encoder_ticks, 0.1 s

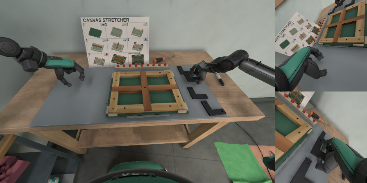R joints 44 72 -46 104 59 -55 28, 528 -350 52, 0 0 -100, 100 7 0, 13, tips 18 27 107, 18 65 108, 6 44 67, -10 40 60, -21 40 54. L joints 103 78 -101 111 101 -51 -16, 476 262 125, -1 -1 -100, -70 71 0, 41, tips 15 -18 124, 24 -74 125, 6 -75 126, -10 -40 66, -21 -39 59. Torso joints 292. Base. Head -3 46. Camera 114 -5 463, 64 -4 -77, -5 -100 0
2548,2868,1528,3232,2722,1422,2364,13,18,27,107,18,65,108,6,44,67,-10,40,60,-21,40,54,3214,2933,898,3307,3195,1472,1861,41,15,-18,124,24,-74,125,6,-75,126,-10,-40,66,-21,-39,59,292,0,0,2048,2012,2567

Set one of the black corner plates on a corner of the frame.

2545,2909,1541,3266,2866,1450,2169,0,18,33,104,19,56,104,6,44,65,-10,41,58,-21,41,53,3214,2932,898,3307,3195,1472,1861,41,15,-19,124,24,-74,125,6,-75,126,-10,-40,66,-21,-39,59,292,0,0,2048,2013,2566
